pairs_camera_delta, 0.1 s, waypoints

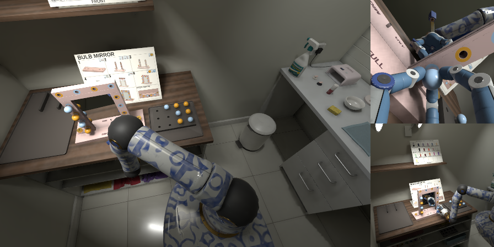R -300 1 842, -27 -79 55, 84 -47 -28, 23, tips 0 -19 146, 17 10 146, -17 10 146. Base. Head -10 55. Camera 755, 0 -57 -82

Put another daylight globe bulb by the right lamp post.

position x=+0 y=-2 z=+2 rotation rx=-0.2 ry=-0.1 rz=+0.3 grip=-14 thumb thumb_x=+0 thumb_y=+11 thumb_z=-4 index index_x=-13 index_y=-7 index_z=-6 middle middle_x=+13 middle_y=-10 middle_z=-7 | base forward=+0 left=+0 turn_left=+0.0 | head pan=+0.1 tilt=+0.0
